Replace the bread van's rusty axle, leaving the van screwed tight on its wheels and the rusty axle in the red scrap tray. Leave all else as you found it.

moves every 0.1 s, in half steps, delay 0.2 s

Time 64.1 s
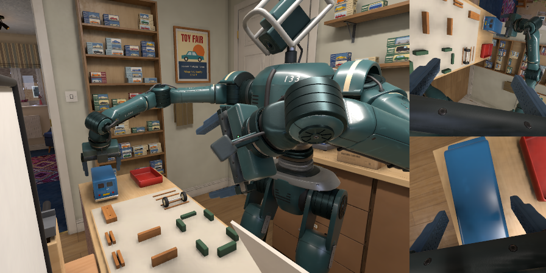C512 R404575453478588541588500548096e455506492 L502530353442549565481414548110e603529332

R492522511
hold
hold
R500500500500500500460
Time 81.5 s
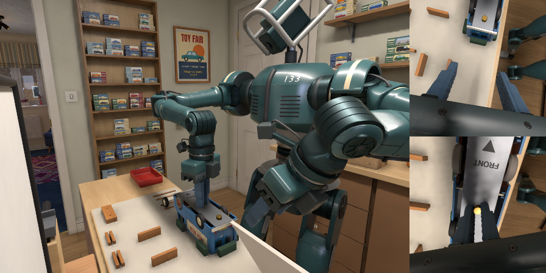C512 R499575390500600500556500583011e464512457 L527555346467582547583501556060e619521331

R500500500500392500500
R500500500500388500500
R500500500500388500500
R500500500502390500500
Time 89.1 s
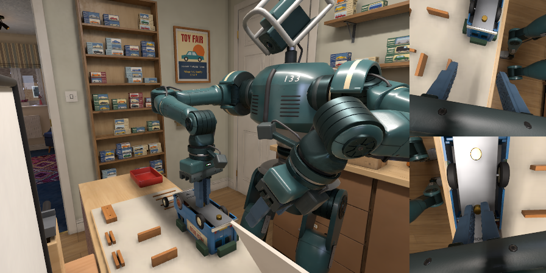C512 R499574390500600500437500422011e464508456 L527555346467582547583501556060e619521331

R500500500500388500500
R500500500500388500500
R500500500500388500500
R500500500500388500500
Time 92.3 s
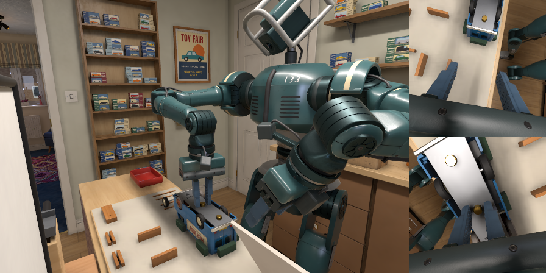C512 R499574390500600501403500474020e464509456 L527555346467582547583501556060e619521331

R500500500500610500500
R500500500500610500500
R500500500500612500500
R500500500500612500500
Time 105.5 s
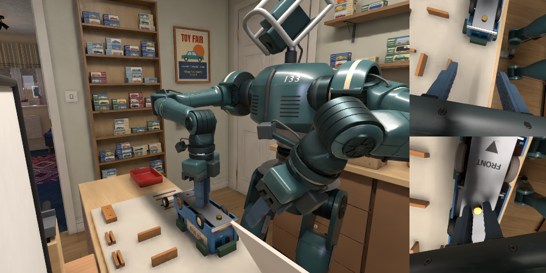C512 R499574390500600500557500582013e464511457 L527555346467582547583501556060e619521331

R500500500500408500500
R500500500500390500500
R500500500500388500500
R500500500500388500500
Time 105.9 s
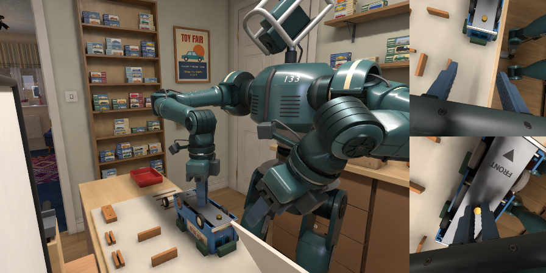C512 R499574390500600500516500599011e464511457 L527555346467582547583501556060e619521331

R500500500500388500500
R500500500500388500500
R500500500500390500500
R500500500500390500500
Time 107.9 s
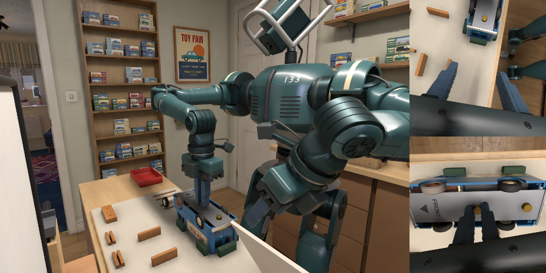C512 R499574390500600499578500437011e464507456 L527555346467582547583501556060e619521331

R500498500500396500500
R500490500500436502500
R500484500500478502500
R500482500
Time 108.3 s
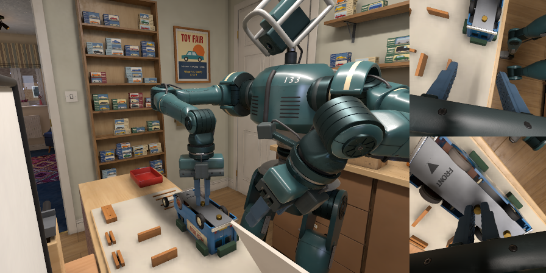C512 R499574390500600499600500509011e464506456 L527555346467582547583501556060e619521331

R500482500
R500488500
hold
hold
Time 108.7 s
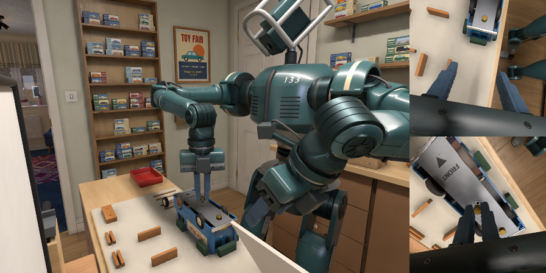C512 R499570390500600499599500513011e464504456 L527555346467582547583501556060e619521331

R485488504500522500500
R464478511500546498500
R432488522500568498500
R404504532500586498500
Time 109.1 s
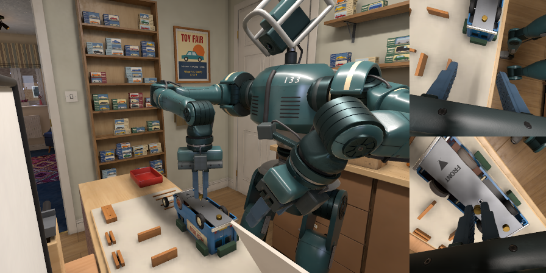C512 R497568391500600499600500502011e463503457 L527555346467582547583501556060e619521331

R390512536500594498500
R385514538502594500500
R387514538502594500500e484502552
R385512538500594500500e487500549
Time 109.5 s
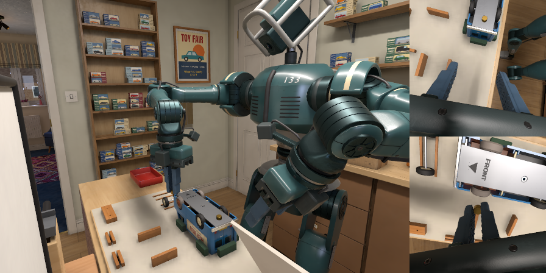C512 R476569397501600499581499441011e458504469 L527555346467582547583501556060e619521331

R385512538500594500500e490504541
R385514538500594500500e493506531
R390516536500594500500
R396520535502594500500
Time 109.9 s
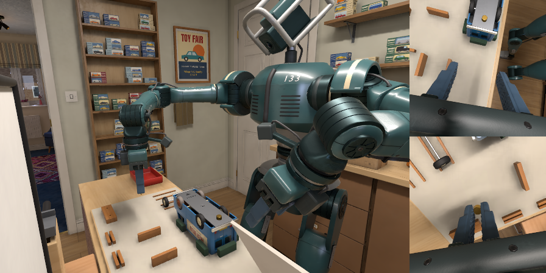C512 R450572406501600500522499403011e456505479 L527555346467582547583501556060e619521331

R411532529502594500500
R428542522500592502500
R447542516500576502500
R462534513500556502500
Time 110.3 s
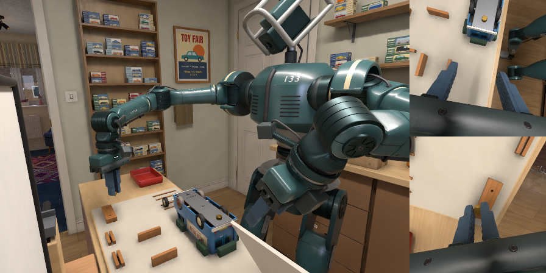C512 R429577413501600500453500412011e455507482 L527555346467582547583501556060e619521331

R479520505500532502500
hold
R500500500
hold
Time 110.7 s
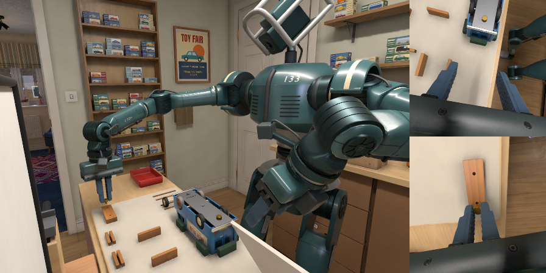C512 R422583415500600499425499434011e456511481 L527555346467582547583501556060e619521331

hold
R500504502
R500508502
R499510504502500498500
R500510502
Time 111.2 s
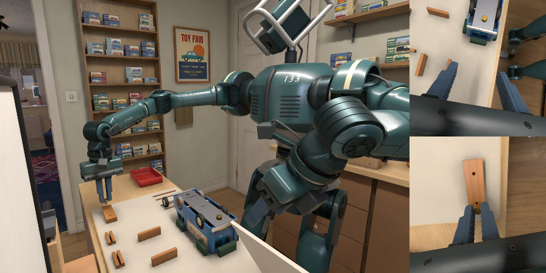C512 R422583415500600499425499434011e456511481 L527555346467582547583501556060e619521331

R502510502
R502510500
R500510500
R500510500
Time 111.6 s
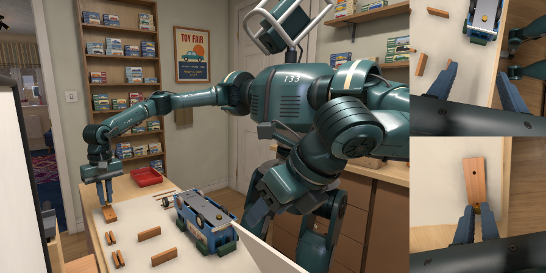C512 R422586415501600500425500434011e456512480 L527555346467582547583501556060e619521331

R500510500
R500510500
R500510500
R500508500
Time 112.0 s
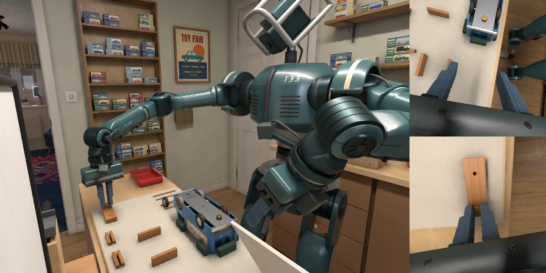C512 R422588416500600500425500434011e456513480 L527555346467582547583501556060e619521331

R500504500
hold
hold
R500502500500500500511
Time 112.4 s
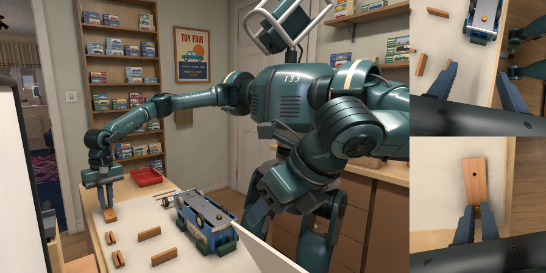C512 R422589416500600500425500434011e456514480 L527555346467582547583501556060e619521331

hold
R500502500
hold
R500488500
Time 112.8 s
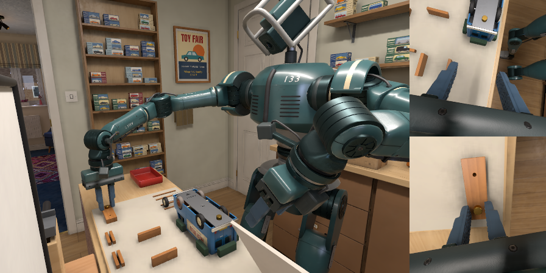C512 R422589416500600500425500434022e456514480 L527555346467582547583501556060e619521331

R502464498
R513442494500512500500
R533432485500532500500
R552428475500556500500
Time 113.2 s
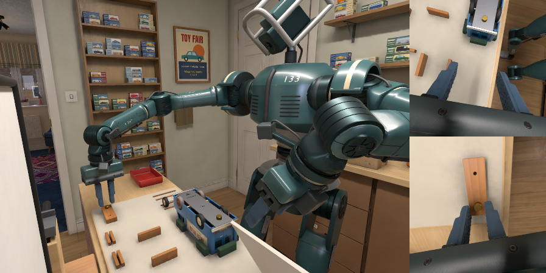C512 R423584415500600500424500435022e456513480 L527555346467582547583501556060e619521331

R570426466500578500500e500456498 Le502500500
R587438458500592500500
R600460454500596498500
R606480451500596498500
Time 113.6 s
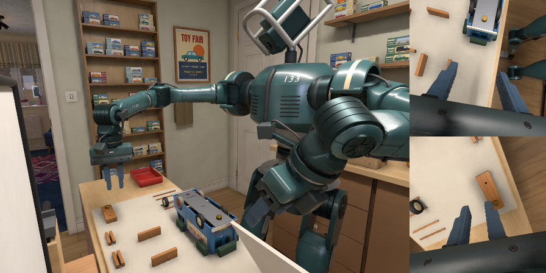C512 R435569409500600499403499476022e455504482 L527555346467582547583501556060e619521331

R607492449500596498500
R609498447500596500500
R609500447500596500500
R609500449500596498500
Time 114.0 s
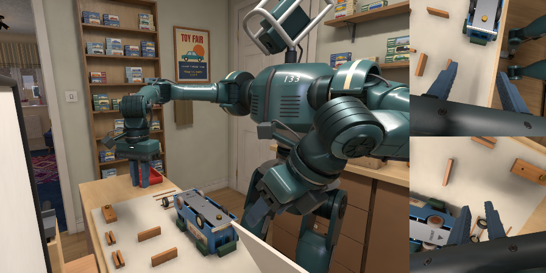C512 R458565399500600499411500546022e457501475 L527555346467582547583501556060e619521331

R609500449500596498500e529486429
R607500447500596500500e533488430
R607498447500596500500e539492427
R600504452498596500500
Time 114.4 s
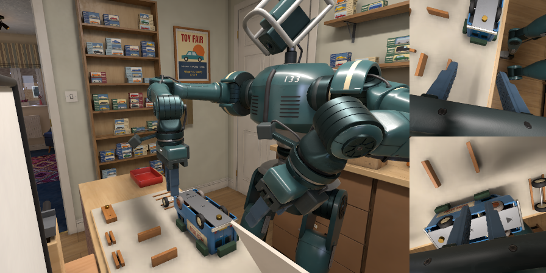C512 R482565387499600500463500593022e462499461 L527555346467582547583501556060e619521331

R585510460498596500500
R567514468500588500500
R554516476500570498500
R535512483500544498500
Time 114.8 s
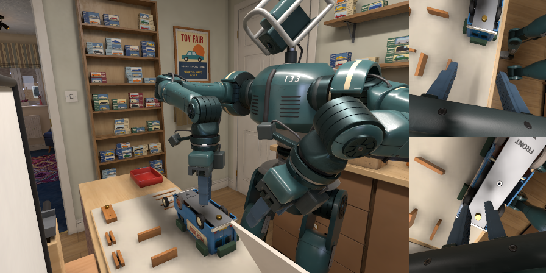C512 R503566378499600500532501595022e470498447 L527555346467582547583501556060e619521331

R515506492498520500500
hold
R500500502500500500500
hold
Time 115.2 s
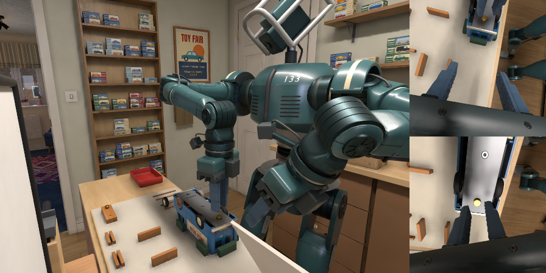C512 R509568375499600500557501582022e475499441 L527555346467582547583501556060e619521331

hold
R498514498500498498500
R498530498
R498532498502500498500
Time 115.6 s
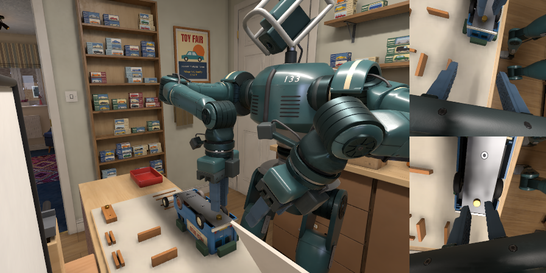C512 R509568375499600500557501582022e475499441 L527555346467582547583501556060e619521331

R500524498
R500514500
hold
hold
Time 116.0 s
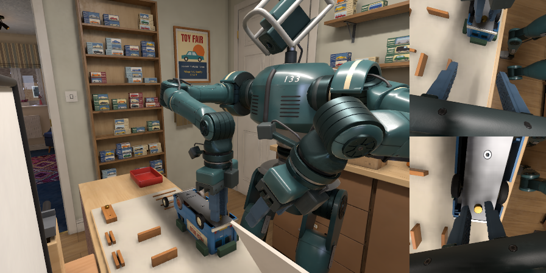C512 R509574374501600501557499582022e475503440 L527555346467582547583501556060e619521331

R500500500500500500478
hold
hold
hold
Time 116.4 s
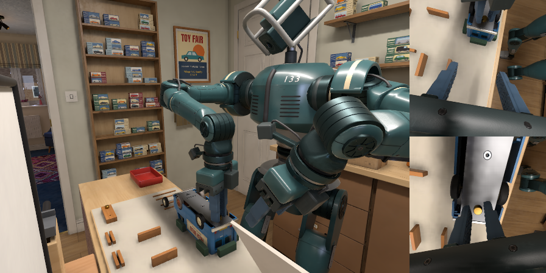C512 R509575375501600501557499582015e475503440 L527555346467582547583501556060e619521331

R500500500500492500500
R500500500500454500500
R500500500500412500500
R500500500498392500500
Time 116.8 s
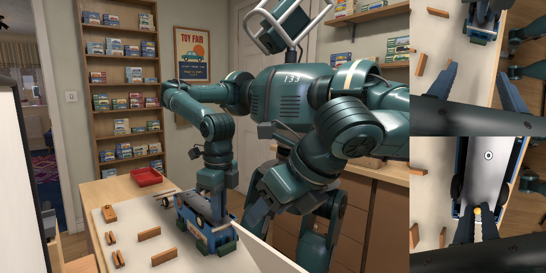C512 R509575375500600501551499586011e475503440 L527555346467582547583501556060e619521331

R500500500498388498500
R500500500500388498500
R500500500500388500500
R500500500500388500500
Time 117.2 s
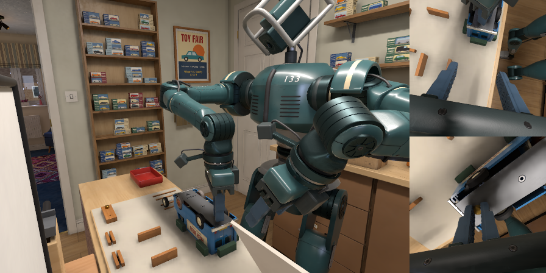C512 R509575375501600500474500597011e475504440 L527555346467582547583501556060e619521331

R500500500500390500500
R500500500500388500500
R500500500500388500500
R500500500500388500500
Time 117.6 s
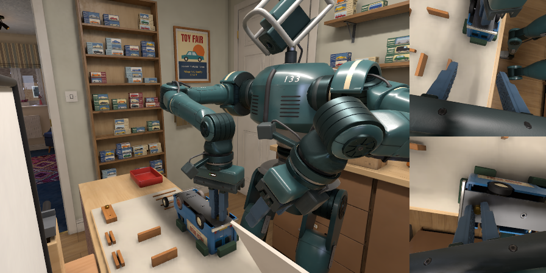C512 R509575375500600501416500555011e475505440 L527555346467582547583501556060e619521331

R500500500498388500500
R500500500498388498500
R498500500500390498500
R498500500500390500500
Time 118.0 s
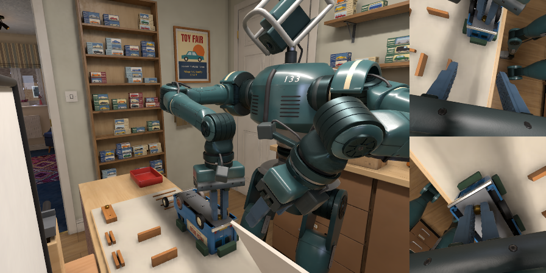C512 R509575375500600500407500464011e475505440 L527555346467582547583501556060e619521331

R498500500500388500500
R498500500500388500500
R498500500500390500500
R498500500500390500500
